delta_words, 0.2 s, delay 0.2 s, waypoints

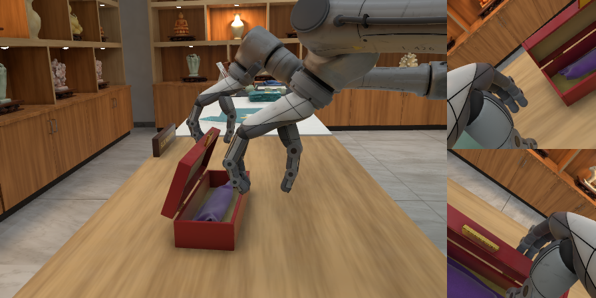R -29 199 882, -1 100 0, -99 -1 16, 49, tips 13 19 134, 25 84 135, 7 84 135, -11 84 132. L 61 204 572, 0 100 0, 99 0 -16, 48, tips 13 -19 134, 25 -83 135, 6 -83 135, -11 -83 131. Base. Camera 1165, -1 25 97, 100 3 0

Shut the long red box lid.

R right 26 down 10 near 6 tipaway 0 close 2t499500500i500499500m500499500r500500500 L up 1 away 1 tipaway 0 open 1t500500500i500500500m500500500r500500500 B500500500
